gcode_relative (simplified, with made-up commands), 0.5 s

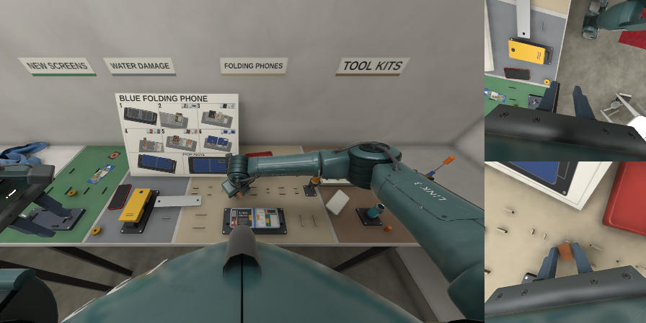R 468 14 821, 29 3 -96, 58 -80 15, 31. L 251 388 1031, 0 -1 -100, -100 1 0, 32. Base. Head 0 46. Camera 110 0 1357, 69 0 -72, 0 -100 0

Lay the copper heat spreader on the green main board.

T1 G91 G1 X0.1 Y0.0 Z-2.2 A0.0 B0.0 C0.0 S14.8
